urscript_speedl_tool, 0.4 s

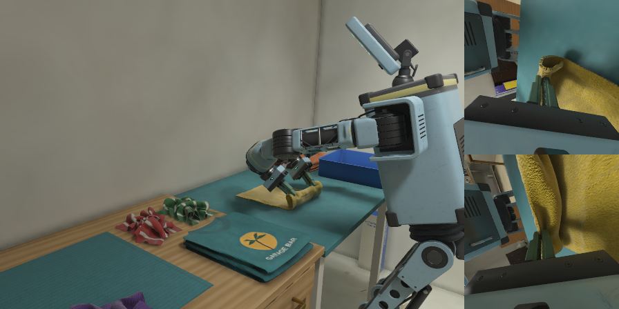R 378 518 1562, 49 60 -64, -47 79 39, 5. L 265 518 1435, 73 59 -33, -48 80 37, 5. Base. Camera 1381, 0 24 97, 100 -2 0

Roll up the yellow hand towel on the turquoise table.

speedl(in_tool([-0.003, -0.027, 0.016, 0.07, 0.00, 0.01]), a=5) # right
rq_move(249) # right
speedl(in_tool([0.004, -0.030, 0.017, 0.08, 0.00, -0.01]), a=5) # left
rq_move(246) # left
set_base([0.000, 0.000, 0.000])
